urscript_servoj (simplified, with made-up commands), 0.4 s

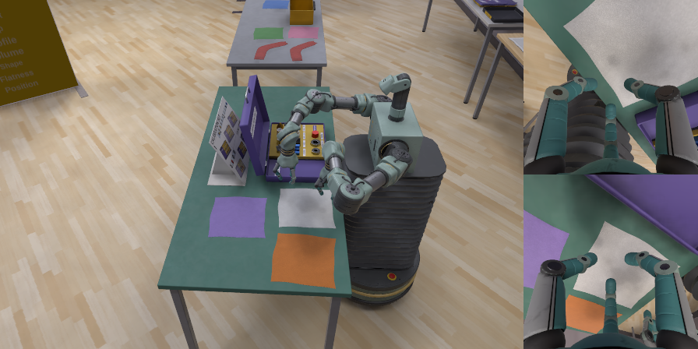R joints 106 -11 -102 64 -100 101 41, 498 137 110, 0 0 -100, -100 1 0, 46, tips 0 -31 146, 27 16 146, -27 16 147. L joints 106 54 -93 143 -112 108 54, 311 222 101, 0 0 -100, 100 -1 0, 46, tips 0 31 147, 27 -15 147, -27 -15 147. Torso joints 254. Base. Camera 476 1537 1354, 8 -75 -66, -100 -7 -4
right: servoj([1.8483, -0.1865, -1.7846, 1.1199, -1.7521, 1.7597, 0.7194])
right: rq_move(172)
right: set_thumb([0.000, -0.031, 0.146])
right: set_index([0.027, 0.016, 0.146])
right: set_middle([-0.027, 0.016, 0.147])
left: servoj([1.8416, 0.9461, -1.6287, 2.5006, -1.9517, 1.8766, 0.9372])
left: rq_move(173)
left: set_thumb([0.000, 0.031, 0.147])
left: set_index([0.027, -0.015, 0.147])
left: set_middle([-0.027, -0.015, 0.147])
set_torso([0.254])
set_base([0.000, 0.000, 0.0000])

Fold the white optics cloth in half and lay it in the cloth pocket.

right: servoj([1.8483, -0.1854, -1.7842, 1.1215, -1.7520, 1.7593, 0.7200])
right: set_thumb([0.000, -0.030, 0.146])
right: set_index([0.028, 0.017, 0.146])
right: set_middle([-0.027, 0.015, 0.147])
left: servoj([1.8145, 0.8455, -1.5983, 2.4956, -1.9497, 1.8682, 1.0470])
left: rq_move(172)
set_base([0.000, 0.024, 0.0002])
